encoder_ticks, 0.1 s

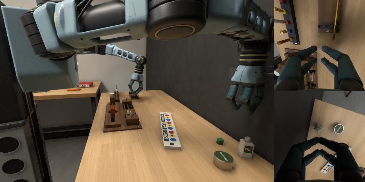R joints 101 52 -107 62 -80 86 8, 566 -418 152, 0 0 -100, -100 -1 0, 0, tips 19 -6 127, 19 4 126, -19 6 127, -19 -4 127. L joints 98 37 -114 85 -75 82 28, 482 201 73, -21 4 -98, 94 -27 -22, 10, tips 19 13 131, 19 -13 131, -19 -13 131, -19 13 131. Torso joints 673. Base. Camera 105 -625 309, 42 87 -25, 90 -43 -1
3200,2642,830,2756,1137,3023,2142,0,19,-6,127,19,4,126,-19,6,127,-19,-4,127,3158,2468,756,3018,1196,2981,2372,10,19,13,131,19,-13,131,-19,-13,131,-19,13,131,673,0,0,2048

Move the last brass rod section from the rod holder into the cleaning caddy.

3200,2642,830,2755,1136,3023,2142,0,19,-11,129,19,10,129,-19,11,129,-19,-9,129,3159,2550,754,2973,1146,2932,2258,10,19,13,131,19,-14,130,-19,-13,130,-19,13,131,673,0,0,2048
